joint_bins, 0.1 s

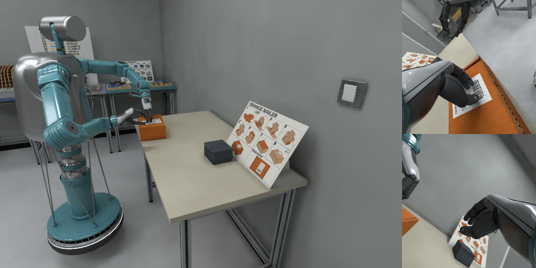R joints 20 61 -68 135 111 71 -77, 432 -214 955, 86 4 -51, 50 2 86, 16, tips 15 31 125, 21 62 125, 4 62 126. L joints 91 24 -103 93 94 -40 -19, 469 -3 882, 1 2 -100, -13 99 2, 24, tips 15 -27 124, 21 -66 125, 4 -66 125. Torso joints 299. Base. Camera 342 -1381 1366, 31 87 -40, 94 -33 1

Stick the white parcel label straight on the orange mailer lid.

128 128 128 128 128 128 128 43 128 128 128 128 128 128 128 128 128 131 129 126 134 126 129 134 65 128 128 128 128 128 128 128 128 128 128 128 128 128
